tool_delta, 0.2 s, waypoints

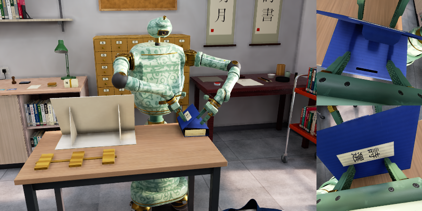R 149 581 1585, 54 84 6, 8 2 -100, 74. L 257 605 1595, -67 74 -6, -9 0 100, 91. Base. Camera 672, 0 30 95, 100 1 0

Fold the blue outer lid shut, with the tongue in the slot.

R506500514500500500500 L501500501500500500500 B500501499
